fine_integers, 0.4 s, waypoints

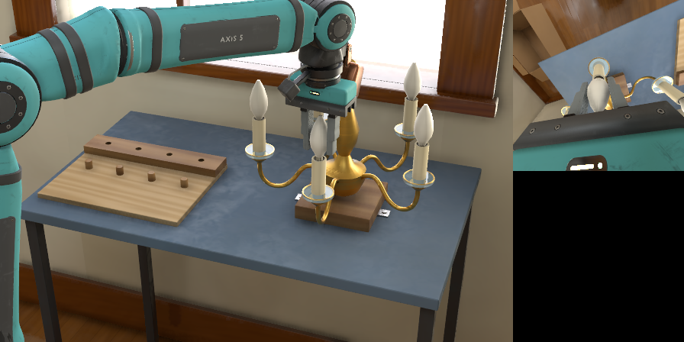R 574 -389 223, 0 0 -100, 19 98 0, 34. Base. Camera -699 -711 912, 82 28 -49, 32 -95 -1
57375,-38872,22282,2917,31259,-54,3373,0,0,0

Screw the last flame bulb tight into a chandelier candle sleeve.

57446,-38835,22215,18737,25176,69,2983,2,-2,-1
